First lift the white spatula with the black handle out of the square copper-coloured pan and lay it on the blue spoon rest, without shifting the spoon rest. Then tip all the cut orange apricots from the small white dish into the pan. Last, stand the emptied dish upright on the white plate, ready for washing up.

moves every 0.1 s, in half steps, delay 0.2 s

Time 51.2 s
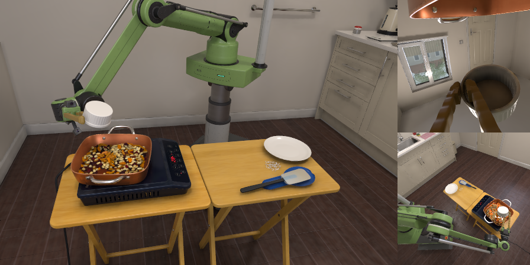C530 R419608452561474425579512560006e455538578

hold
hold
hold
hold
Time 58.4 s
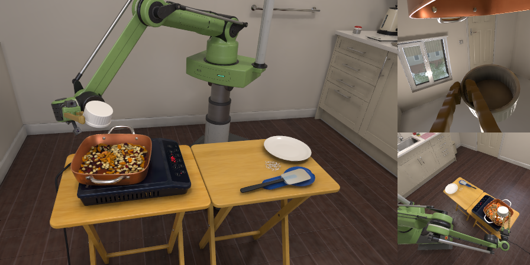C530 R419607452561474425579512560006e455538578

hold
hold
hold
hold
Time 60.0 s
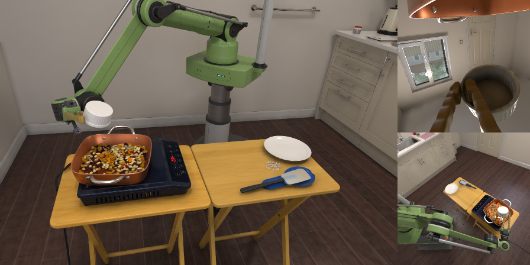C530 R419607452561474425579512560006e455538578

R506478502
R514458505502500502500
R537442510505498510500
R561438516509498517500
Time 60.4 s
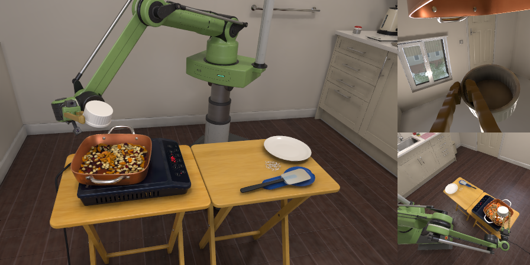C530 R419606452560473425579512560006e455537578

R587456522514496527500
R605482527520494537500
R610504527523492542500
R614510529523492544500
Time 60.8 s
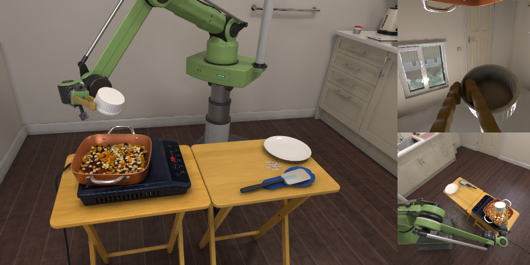C530 R431596455564486424577518561006e462516582

R612510529523492546500
R612510529523492546500
R612512529521492545500
R608514529519492543500
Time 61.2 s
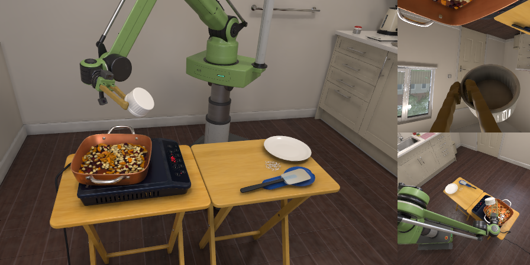C530 R455598461566519428566530568006e476493587

R608514529519492543500
R610514529521494543500
R610516529519494545500
R608518529517494545500
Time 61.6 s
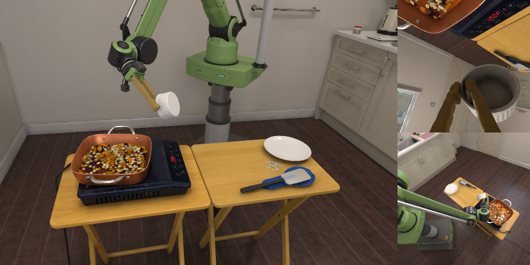C530 R478602467558550436551539577006e495475593

R608518529517494545500
R606520529517494545500
R606522529517494545500
R606522531517494545500
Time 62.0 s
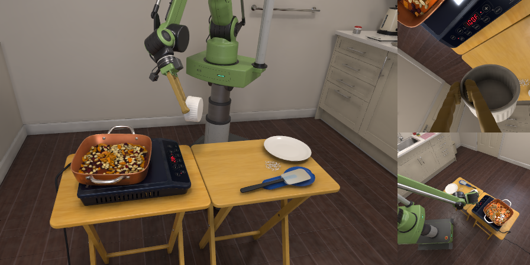C530 R501606472540574446534543584006e514463600

R604524531515494543500
R604526531515494543500
R604528529515494545500
R604526529513494547500
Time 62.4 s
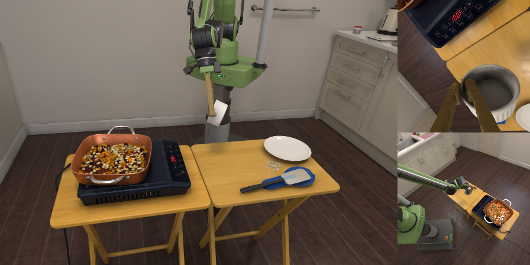C530 R524612478514589457516541590006e532458604

R602528531513494547500
R602530531513494545500
R602532531513494545500
R602532531513494547500
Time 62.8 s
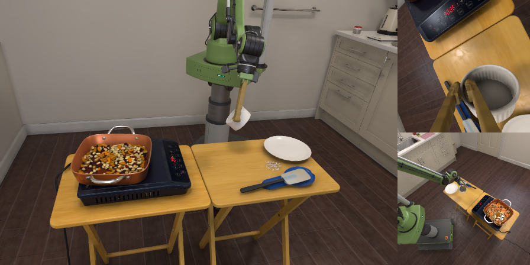C530 R545618485484592465498535594006e549460600

R600532530513496547500
R600534532513496547500
R602534533511494547500
R602534531511494547500
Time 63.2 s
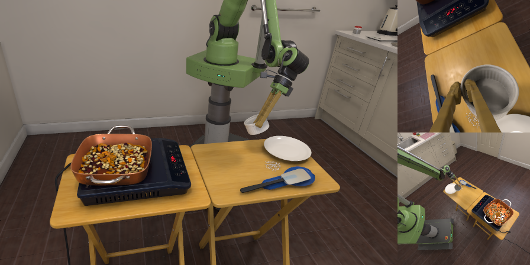C530 R567626491454584471484524596006e569469592

R602534531511496547500
R600538532509496545500
R592546530508496537500
R582554527504498526500
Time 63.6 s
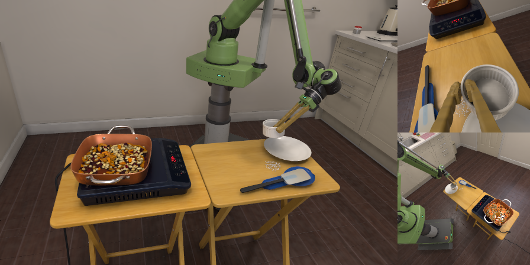C530 R588633497429565474474509596005e594487584

R559556518503500514500
R533550510
R512536505
R506522502
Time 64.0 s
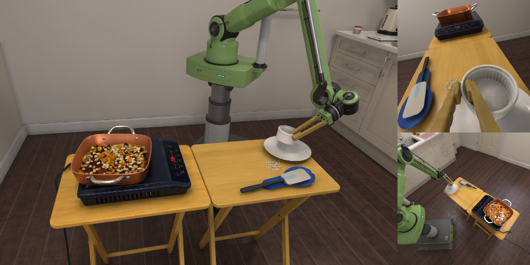C530 R605644502417549474471501596005e613507581

hold
R500500500
hold
hold
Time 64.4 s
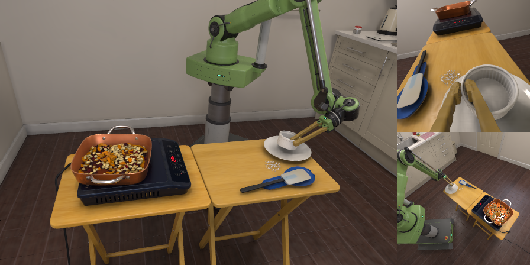C530 R607650503417550474471500596005e615512580

R502498502
hold
hold
hold
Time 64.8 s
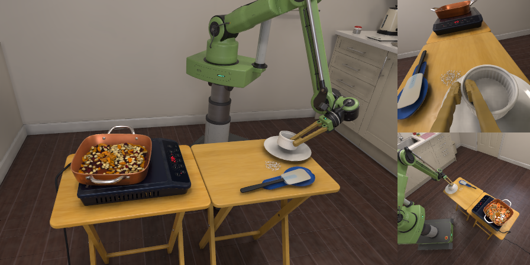C530 R607650503417550474471500596005e615512580

hold
hold
hold
hold
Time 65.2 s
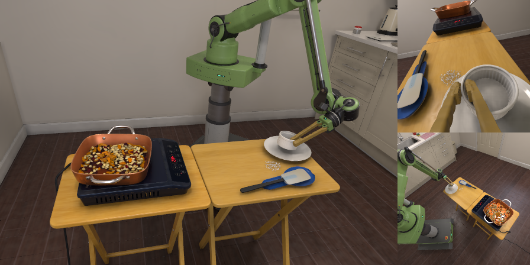C530 R607650503417550474471500596005e615512580

hold
hold
hold
hold
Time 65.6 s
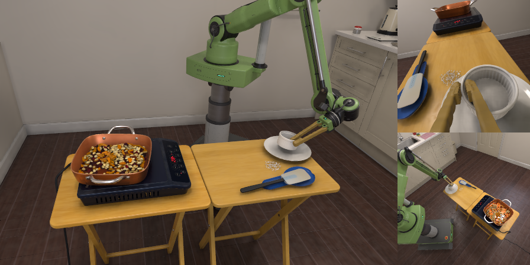C530 R607650503417550474471500596005e615512580

hold
hold
hold
hold
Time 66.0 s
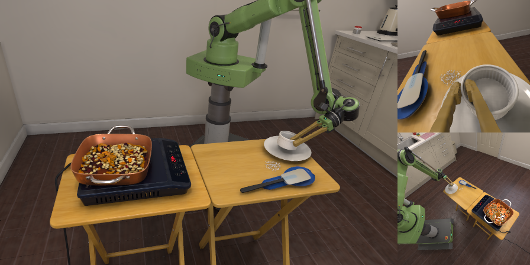C530 R607650503417550474471500596005e615512580

hold
hold
hold
hold
